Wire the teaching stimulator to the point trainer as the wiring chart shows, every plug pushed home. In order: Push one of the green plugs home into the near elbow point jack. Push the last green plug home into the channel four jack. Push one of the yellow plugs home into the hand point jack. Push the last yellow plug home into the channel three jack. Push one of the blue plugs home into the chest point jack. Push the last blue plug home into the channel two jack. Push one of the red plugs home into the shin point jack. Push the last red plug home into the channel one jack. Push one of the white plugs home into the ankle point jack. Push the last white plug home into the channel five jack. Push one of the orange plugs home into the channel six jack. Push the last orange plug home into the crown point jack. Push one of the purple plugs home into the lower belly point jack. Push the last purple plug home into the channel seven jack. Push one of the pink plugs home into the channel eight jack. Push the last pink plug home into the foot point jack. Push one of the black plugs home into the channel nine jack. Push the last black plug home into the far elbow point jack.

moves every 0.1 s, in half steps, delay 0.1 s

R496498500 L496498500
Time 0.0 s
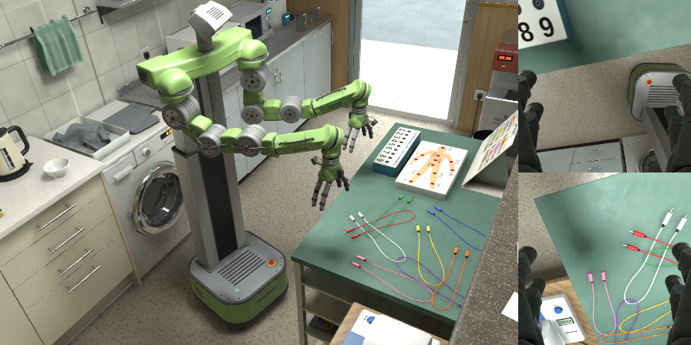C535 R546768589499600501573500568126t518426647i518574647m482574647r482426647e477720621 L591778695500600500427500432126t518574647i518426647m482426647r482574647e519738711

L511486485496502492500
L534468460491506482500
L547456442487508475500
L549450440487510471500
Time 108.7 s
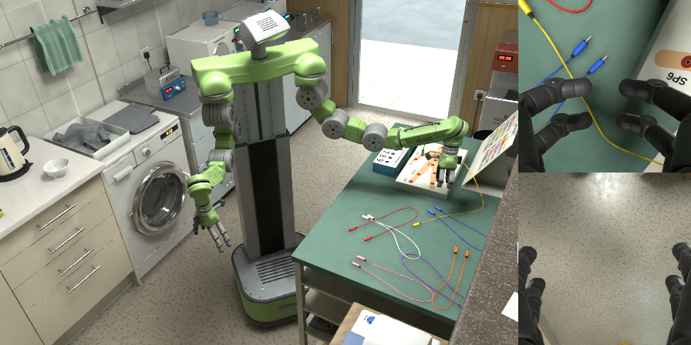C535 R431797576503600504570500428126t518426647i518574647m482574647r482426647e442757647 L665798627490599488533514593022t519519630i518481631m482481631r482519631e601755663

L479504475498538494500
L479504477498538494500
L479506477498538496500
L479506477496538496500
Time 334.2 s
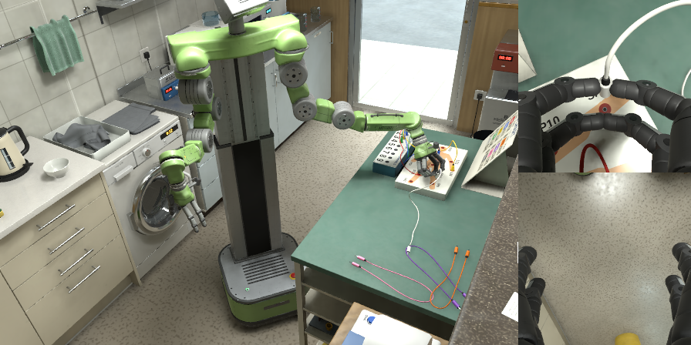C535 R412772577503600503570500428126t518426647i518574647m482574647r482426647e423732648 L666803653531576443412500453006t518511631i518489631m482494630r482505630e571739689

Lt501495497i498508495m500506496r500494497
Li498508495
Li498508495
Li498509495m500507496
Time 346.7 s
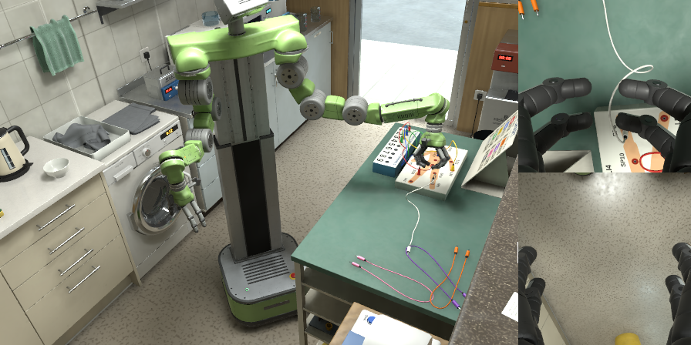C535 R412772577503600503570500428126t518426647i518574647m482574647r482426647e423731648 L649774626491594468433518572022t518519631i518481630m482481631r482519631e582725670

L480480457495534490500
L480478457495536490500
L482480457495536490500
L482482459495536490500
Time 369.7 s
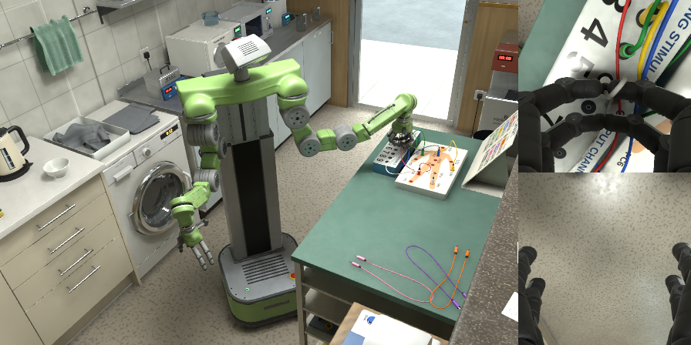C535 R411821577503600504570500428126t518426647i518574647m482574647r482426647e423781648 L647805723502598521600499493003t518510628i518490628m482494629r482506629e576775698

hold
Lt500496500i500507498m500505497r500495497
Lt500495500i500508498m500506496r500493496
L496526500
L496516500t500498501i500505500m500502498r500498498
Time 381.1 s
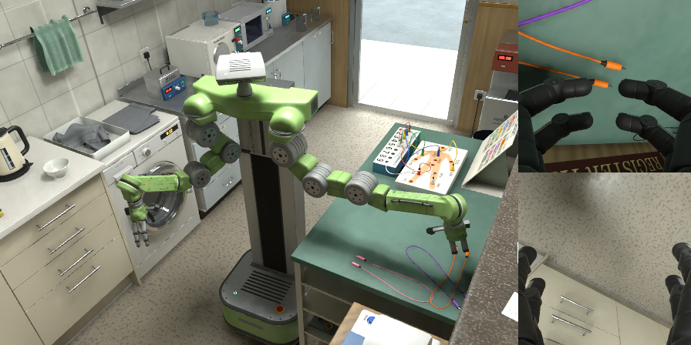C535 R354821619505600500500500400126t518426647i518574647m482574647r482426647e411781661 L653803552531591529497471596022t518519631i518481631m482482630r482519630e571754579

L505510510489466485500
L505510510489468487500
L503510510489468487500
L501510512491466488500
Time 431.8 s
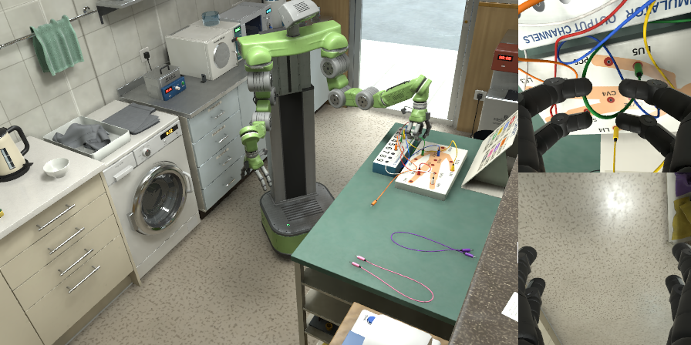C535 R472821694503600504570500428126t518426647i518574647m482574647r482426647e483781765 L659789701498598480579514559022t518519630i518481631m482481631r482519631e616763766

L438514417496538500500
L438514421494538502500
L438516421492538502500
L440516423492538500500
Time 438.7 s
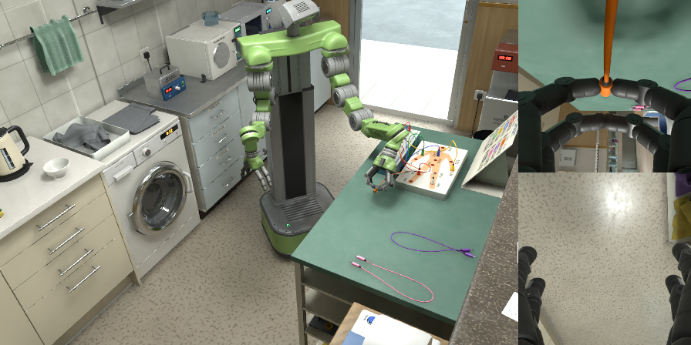C535 R472821694503600504570500428126t518426647i518574647m482574647r482426647e483781765 L601802641458579455575502434006t518512631i518489631m482494629r482506629e604772739

L565450555531500482500t500492495i500513492m500510494r500490494
L571458562529500481500t500491495i500515491m500511493r500489493
L575462566527498483500t500490494i500516490m500513492r500488492
L577468568527498483500
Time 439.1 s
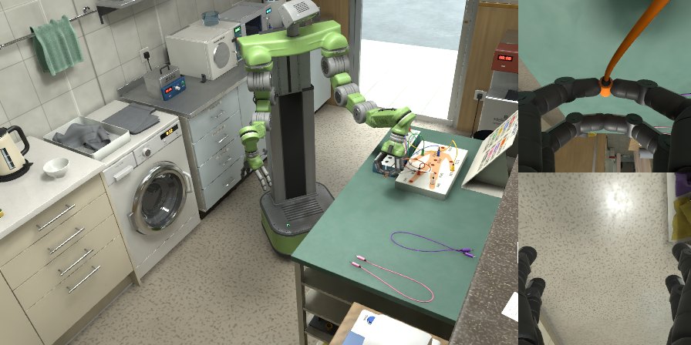C535 R472821694503600504570500428126t518426647i518574647m482574647r482426647e483781765 L616792653471592473577505436006t518512630i518489631m482494629r482505629e609761738

L579472568525500483500
L579478568523500485500
L579480570523498485500
L579484570523498485500
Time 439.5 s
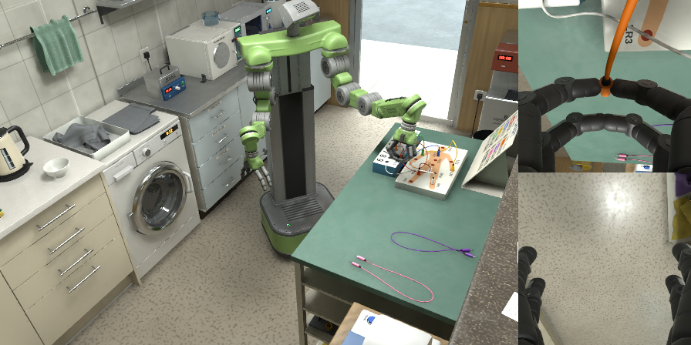C535 R472821694503600504570500428126t518426647i518574647m482574647r482426647e483781765 L634787668482598489578507438006t518512630i518489631m482495629r482505629e614752741

L579486570523498485500
L579490570523498485500
L579494570521500485500
L579496570521500485500
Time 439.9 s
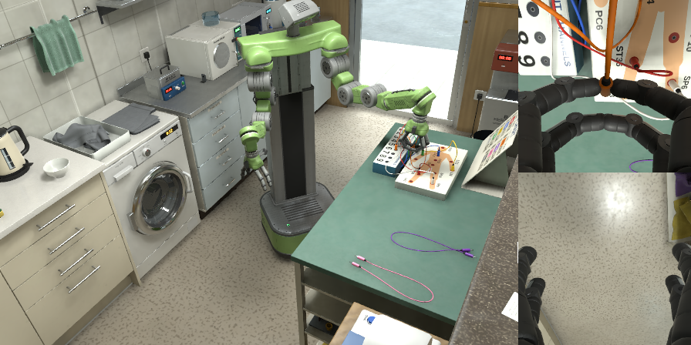C535 R472821694503600504570500428126t518426647i518574647m482574647r482426647e483781765 L652785683493600504580508441006t518512630i518489631m482495629r482505629e619744744

L579498570521498483500
L577502570521498483500
L577508570523498483500
L577514570523498481500
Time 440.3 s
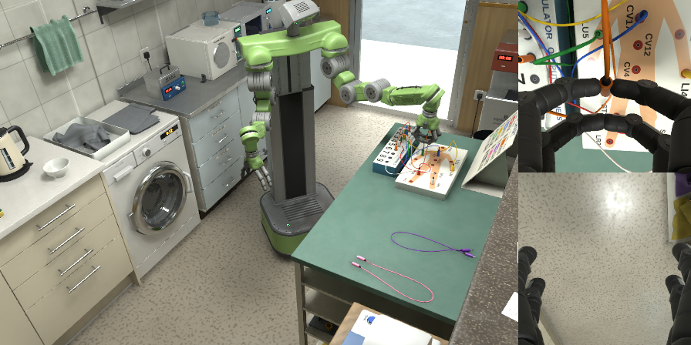C535 R472821695503600504570500428126t518426647i518574647m482574647r482426647e483781765 L670785698505598519582507443006t518512630i518489631m482495629r482505629e624742747

L577518568523498479500
L575524568525498479500e520536505
L571532566525498477500e516534505
L563544557527500475500e510542502
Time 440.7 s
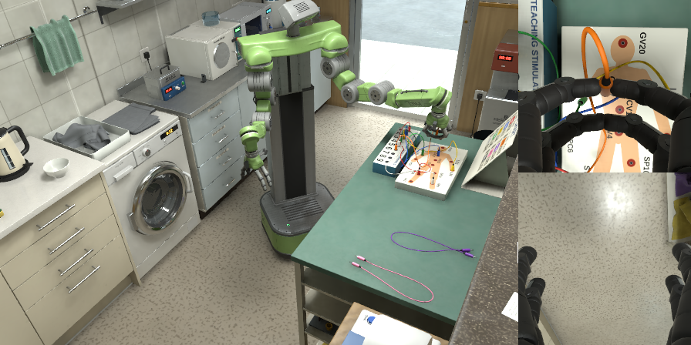C535 R472821694503600503570500428126t518426647i518574647m482574647r482426647e483781765 L690790715520590539584505446006t518512630i518489631m482495629r482505629e629749749

L552552547527500475500
L536556534525500477500e498550494
L521554521519500479500
L507534510511502487500
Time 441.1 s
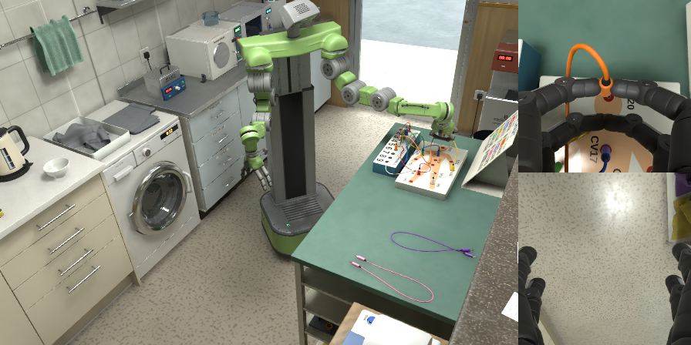C535 R472821694503600503570500428126t518426647i518574647m482574647r482426647e483781765 L699802723533577555585501447006t518512630i518489631m482495629r482505629e629758748

hold
L496500500t500490495i500515492m500511494r500489494
Lt500494497i500510495m500507497r500493497
Li500509496m500505498r500495498
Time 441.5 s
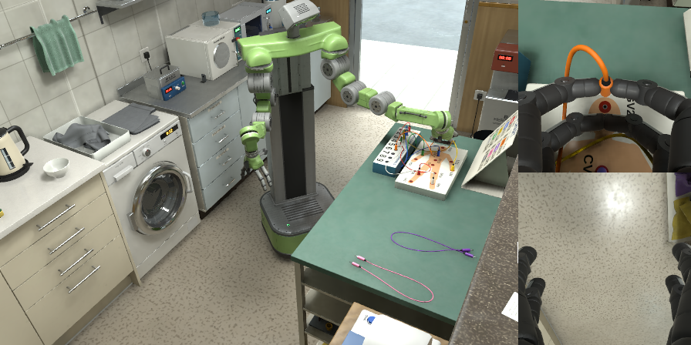C535 R472821695503600503570500428126t518426647i518574647m482574647r482426647e483781765 L699803723535576555584500446006t518511631i518489631m482495629r482505629e629760748

L498500502m500506497r500494497
Lr500494497
hold
hold
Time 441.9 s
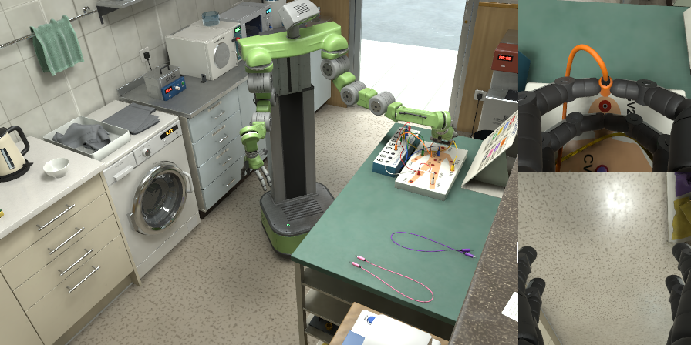C535 R472821694503600504570500428126t518426647i518574647m482574647r482426647e483781765 L699803723535576555584500446006t518511631i518489631m482494630r482506629e629760748

hold
L494508496
L492520492500498500500t500495498i500508496m500504498r500496498
L492524492t500496498i500507497
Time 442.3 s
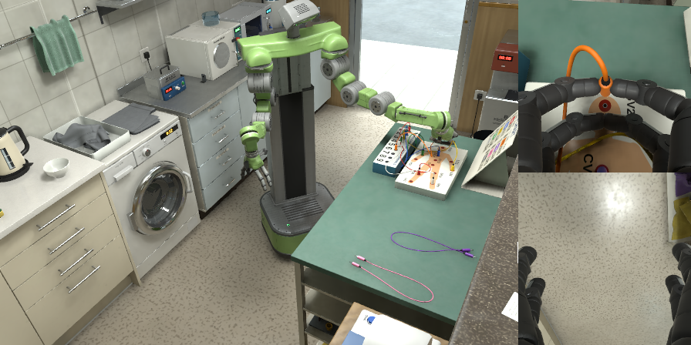C535 R472821695503600503570500428126t518426647i518574647m482574647r482426647e483781765 L699805722535576555584500447006t518511631i518489631m482494630r482506630e629760748

L494524494i500506497m500503498r500497499
L496514498
L498502502t500497498m500503499r500497499
hold
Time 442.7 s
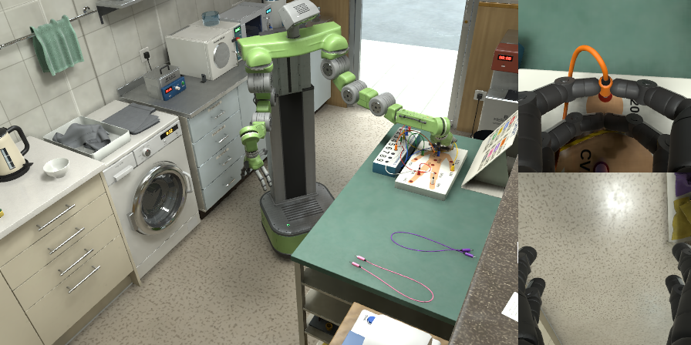C535 R472821694503600504570500428126t518426647i518574647m482574647r482426647e483781765 L698809721535576556585500447006t518512631i518489632m482494630r482506630e629761747

hold
hold
hold
hold
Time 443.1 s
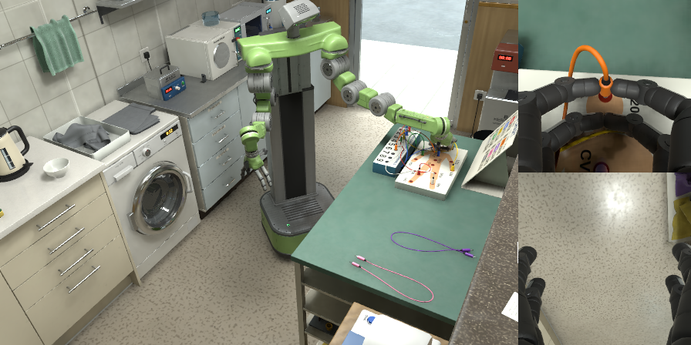C535 R472821695503600504570500428126t518426647i518574647m482574647r482426647e483781765 L698809721535576556585500447007t518512631i518489632m482494631r482506630e629761747

L496498502
hold
hold
hold
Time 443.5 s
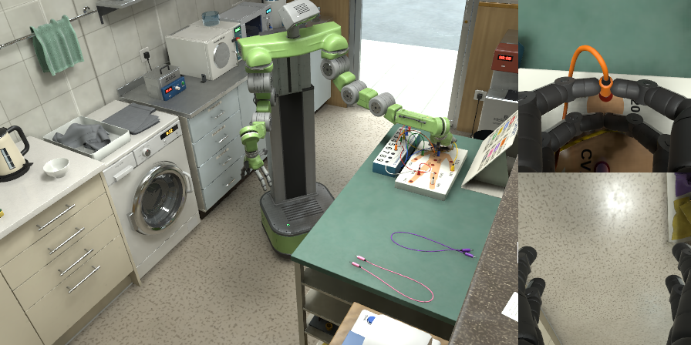C535 R472821695503600504570500428126t518426647i518574647m482574647r482426647e483781765 L698809721535576556585500447007t518512631i518489632m482494631r482506630e628761747

L500498502
L502500504
L500506504
L498510502
L496506500492500504500
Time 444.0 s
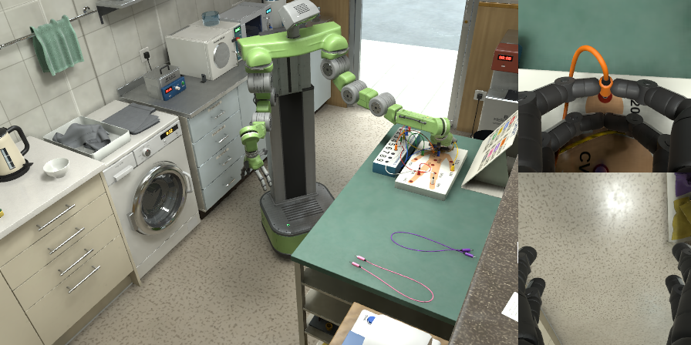C535 R472821695503600504570500428126t518426647i518574647m482574647r482426647e483781765 L698811721535576556585500447007t518512631i518489631m482494631r482506630e629761747

L496500498486500509500
L496498498483500511500
L496498496484500509500
L498500498490500505500
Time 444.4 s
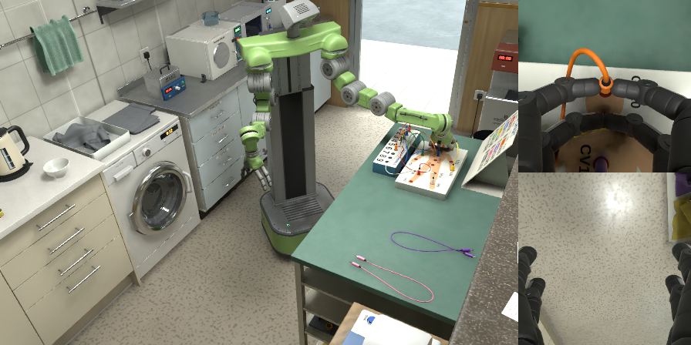C535 R472821695503600503570500428126t518426647i518574647m482574647r482426647e483781765 L698811720529584546585500447006t518512631i518489631m482494631r482506630e629762750

hold
L498500502
hold
Lt500495497i500508496m500506496r500495497
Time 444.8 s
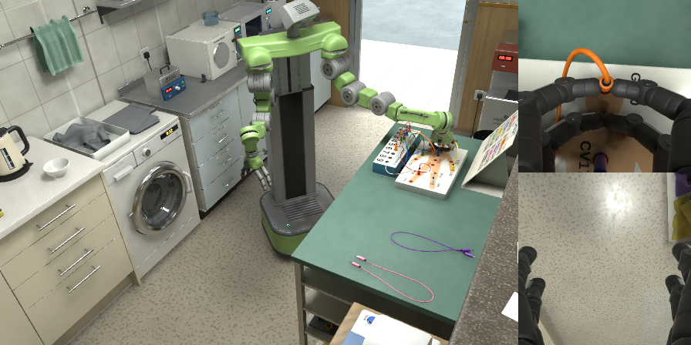C535 R472821694503600504570500428126t518426647i518574647m482574647r482426647e483781765 L698811720528584545585500447006t518512631i518489631m482494631r482506630e630762750

L498502502496500502500t500491495i500514492m500512492r500489493
L498504502494500504500t500486491i500521486m500518487r500482487
L498506502494500504500t500484489i500524483m500521484r500479484
L498510502494500504500
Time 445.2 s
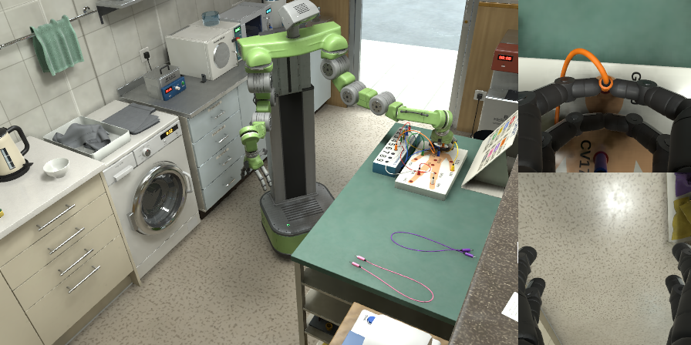C535 R472821695503600503570500428126t518426647i518574647m482574647r482426647e483781765 L697811720527586542585499447006t518511630i518489631m482495629r482505629e630762751

L498512500494500504500
L498510500496500504500
hold
L498508502498500502500
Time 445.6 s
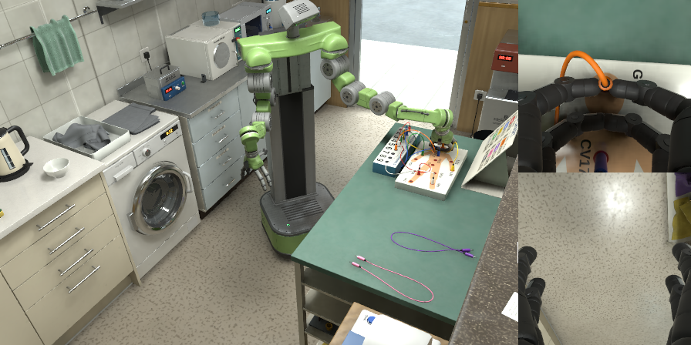C535 R472821695503600503570500428126t518426647i518574647m482574647r482426647e483781765 L697812719525588540585500447006t518511630i518489631m482495629r482505629e630762752

hold
hold
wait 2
L498502502t500485490i500523484m500518486r500482486
L500498502498500502500t500492495i500514491m500508493r500491494
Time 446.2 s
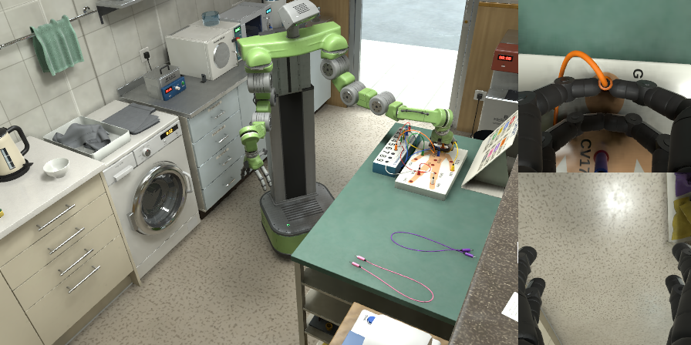C535 R472821695503600503570500428126t518426647i518574647m482574647r482426647e483781765 L697812719525588540585500447006t518511630i518489631m482495629r482505629e630762752

L500488504488500509500t500501499i500501498m500495500r500505500
L500478504475500515500t500505500i500495499m500489501r500511501
L502470506469500518500i500494500
L502470506471500517500t501504500i500493500
